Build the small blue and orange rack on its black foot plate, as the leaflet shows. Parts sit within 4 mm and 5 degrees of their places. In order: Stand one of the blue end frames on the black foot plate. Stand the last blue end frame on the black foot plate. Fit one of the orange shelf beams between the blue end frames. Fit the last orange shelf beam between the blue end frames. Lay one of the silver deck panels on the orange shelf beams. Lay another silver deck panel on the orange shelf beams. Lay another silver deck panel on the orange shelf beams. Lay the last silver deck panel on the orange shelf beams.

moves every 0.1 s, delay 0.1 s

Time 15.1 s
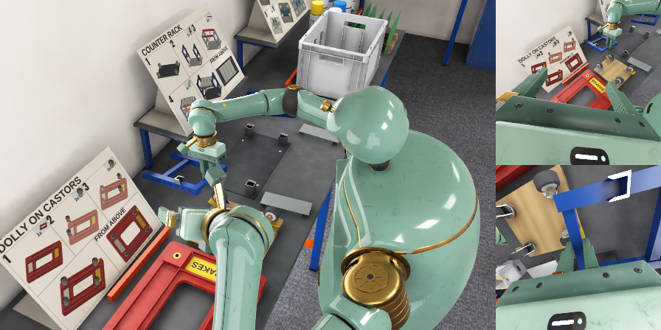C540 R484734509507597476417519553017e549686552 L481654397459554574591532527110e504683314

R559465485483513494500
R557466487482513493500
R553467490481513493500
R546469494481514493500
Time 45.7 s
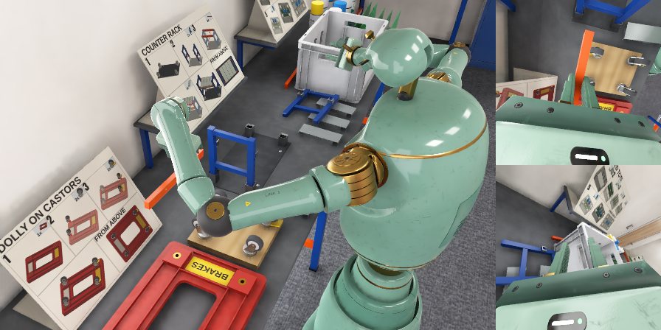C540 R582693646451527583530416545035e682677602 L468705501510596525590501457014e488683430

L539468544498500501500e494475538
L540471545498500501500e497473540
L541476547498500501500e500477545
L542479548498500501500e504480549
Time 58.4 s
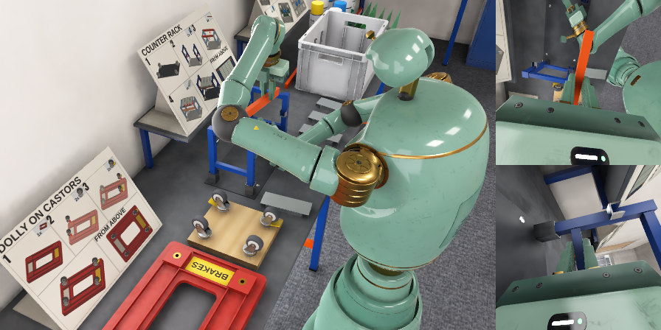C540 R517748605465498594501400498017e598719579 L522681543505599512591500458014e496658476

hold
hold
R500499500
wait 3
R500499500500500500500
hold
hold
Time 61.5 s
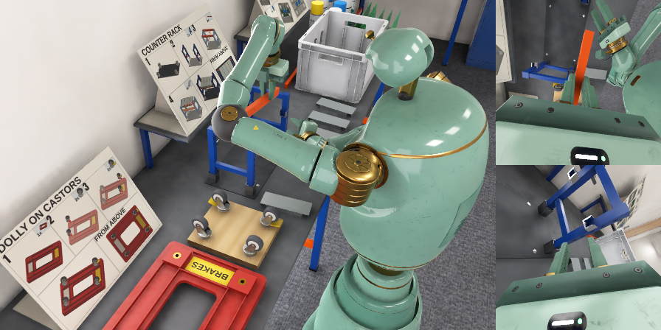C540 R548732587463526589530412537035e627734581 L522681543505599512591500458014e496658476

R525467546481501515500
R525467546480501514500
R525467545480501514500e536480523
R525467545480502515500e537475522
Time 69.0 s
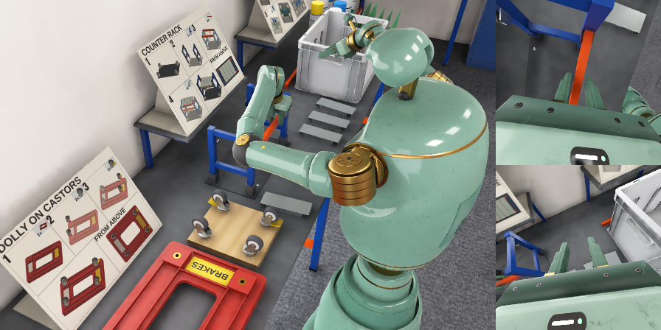C540 R576693640436557552563501577035e670702602 L532726576516594530591498459027e508691491

L499481499
L499473499500498501500
L497467497501497501500
L492464491503494501500
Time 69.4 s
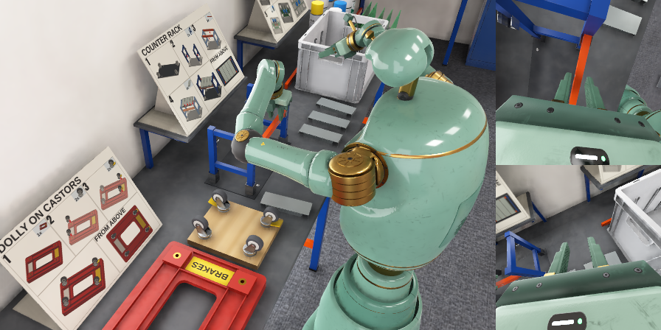C540 R576693640436557552563501577035e670702602 L532718576514594530592499460027e506685492

L483465483506490501500
L472472471508485502500e477500467
L463480461509482502500
L458487454510480502500
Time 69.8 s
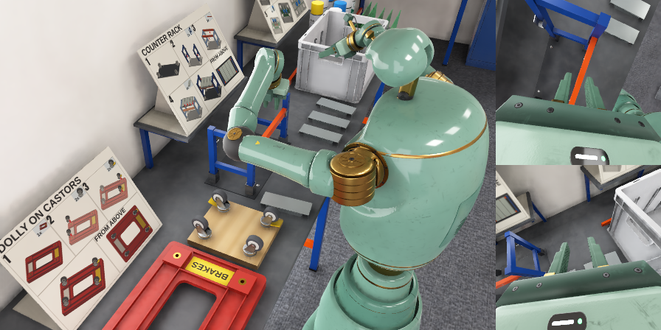C540 R576693640436557552563501577035e670702602 L523705567506591540597504476027e497683479

L455490451510480503500e475503438
L454492450510480503500
L453492449509480502500
L453493448509480502500
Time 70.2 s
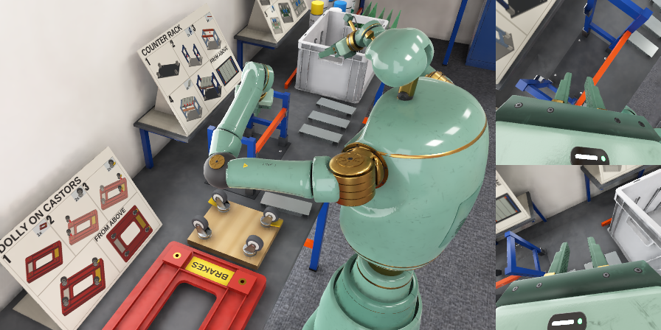C540 R576693640436557552563501577035e670702602 L504701547489584553599509506027e489686453

L453493448509480503500
L453493448509481503500
L453493448510481503500
L454493448509481502500
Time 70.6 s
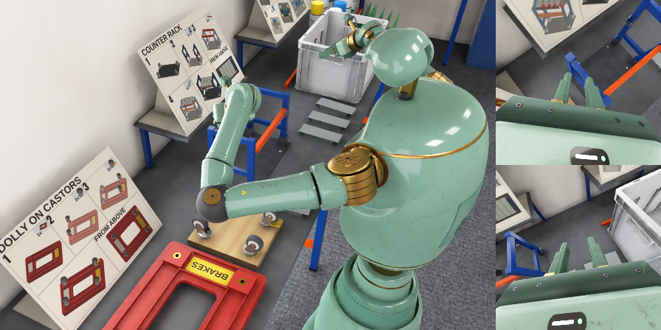C540 R576693640436557552563501577035e670702602 L485698526471576559593510534027e490688427

L455493449509481502500
L459493453508483503500
L463494457508484503500
L467495462507485502500
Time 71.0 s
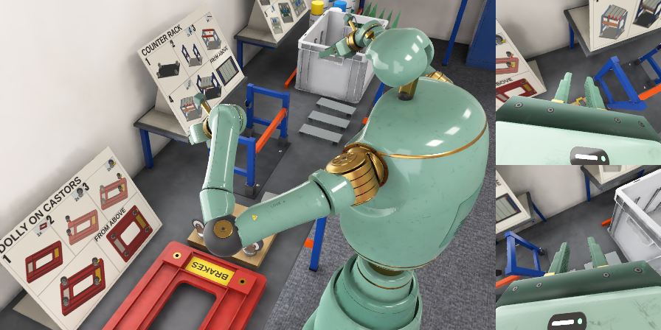C540 R576693640436557552563501577035e670702602 L467695506453567558581506558027e497686406

L471495467506486502500
L477496473506488502500
L483496479505490502500
L489497486504492502500
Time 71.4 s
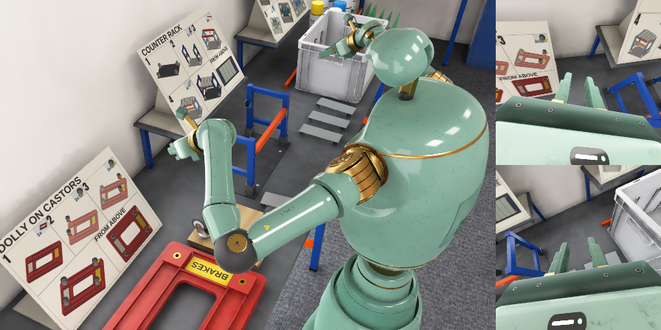C540 R576693640436557552563501577035e670702602 L455693494441560554569502572027e503682396

L493498492503493501500
hold
L499499499
hold
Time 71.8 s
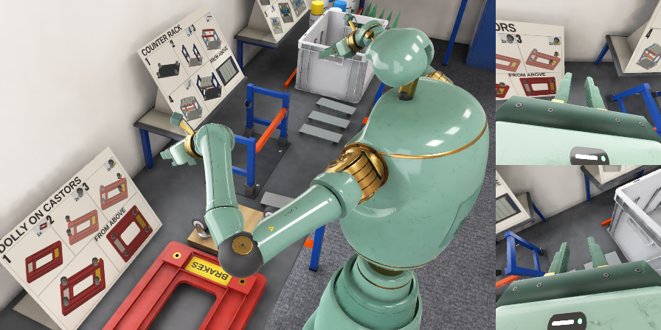C540 R576693640436557552563501577035e670702602 L453692491437558552563500577027e503681395

hold
B500498503
B500493514
B501485528
L501499500 B501478543
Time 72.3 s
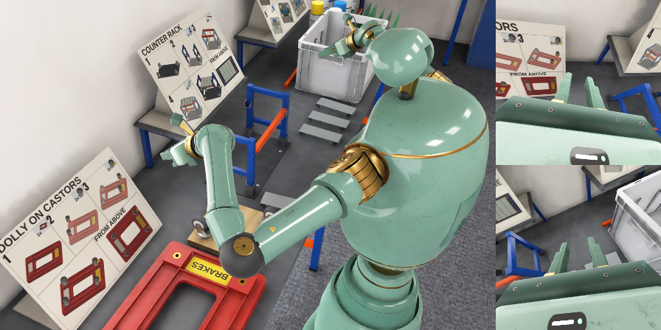C540 R573693640435557550561500579035e667702606 L453693488435558550561500579027e508681393

B502471555
B502466565
B503462572
B503460576
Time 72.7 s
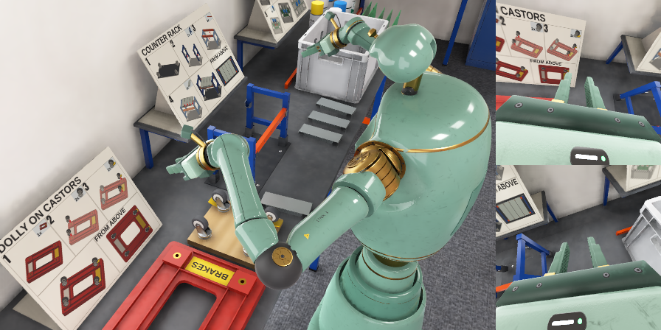C540 R554693641428557539548501588035e651702624 L461692471428558539547500588027e533681386

B503460577
B503462573
B503465567
B502470557
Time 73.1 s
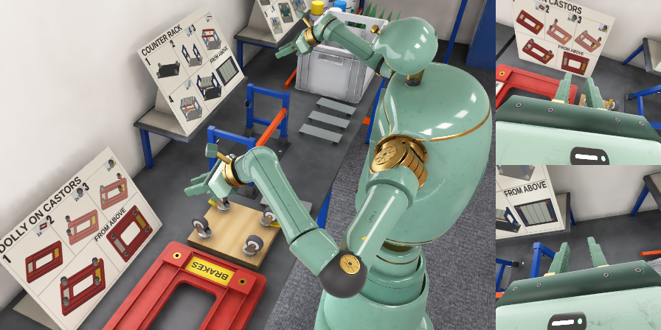C540 R529693637421557522528501596035e628702641 L475692451421558523528500596027e562681383

B501476544
B500484530
B500492515
hold
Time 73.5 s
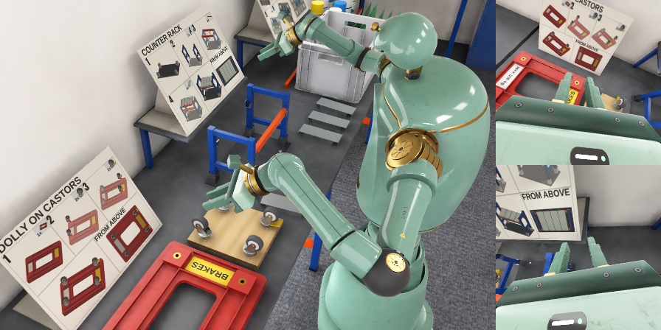C540 R516693633419557513516501599035e616702647 L484692442419558513516500599027e576681384

hold
hold
hold
R502502504500505500491
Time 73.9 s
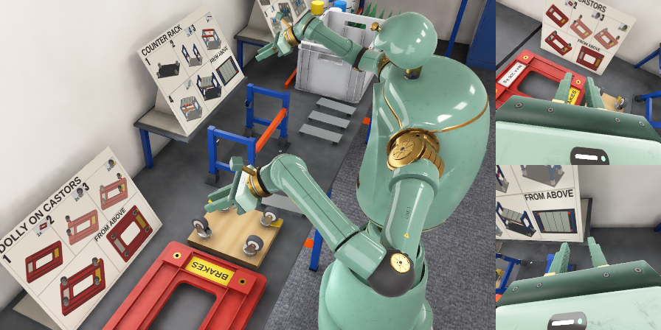C540 R516693633419557513516501599035e616702647 L484692442419558513516500599027e575681384

R503504508500510500500
R506508514500514500500
R508511520500516500500
R510515526500519500500e505507498
